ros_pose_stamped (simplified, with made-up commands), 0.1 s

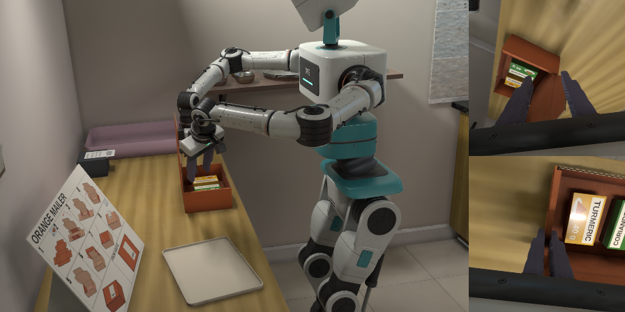R 528 -164 860, 0 0 -100, 2 100 0, 9. L 536 140 967, 8 -51 -86, 83 51 -23, 50. Base. Camera 657 1623 1554, -15 -93 -34, -98 17 -5
right_pose: {position: {x: 0.5285, y: -0.1641, z: 0.8595}, orientation: {x: 0.010, y: 1.000, z: 0.000, w: 0.000}}
right_gripper: {position: 0.0088}
left_pose: {position: {x: 0.5359, y: 0.1396, z: 0.9675}, orientation: {x: 0.445, y: 0.854, z: -0.217, w: 0.157}}
left_gripper: {position: 0.0502}
base: {forward: 0.0000, left: 0.0000, turn_left: 0.000}

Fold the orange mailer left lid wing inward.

right_pose: {position: {x: 0.5287, y: -0.1642, z: 0.8603}, orientation: {x: 0.010, y: 1.000, z: -0.001, w: 0.000}}
right_gripper: {position: 0.0078}
left_pose: {position: {x: 0.5512, y: 0.1515, z: 0.9710}, orientation: {x: 0.496, y: 0.814, z: -0.232, w: 0.192}}
base: {forward: 0.0000, left: -0.0001, turn_left: 0.000}
